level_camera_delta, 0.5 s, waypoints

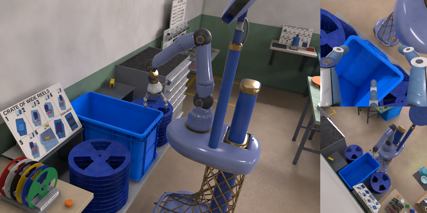R 61 806 1551, 22 97 10, -21 15 -97, 126, tips 0 -71 147, 62 35 147, -62 35 147. Base. Camera 1293, 5 47 88, 100 -10 0

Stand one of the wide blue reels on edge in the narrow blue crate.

R456520425558447473469t500513500i483491500m517491500 B500500500
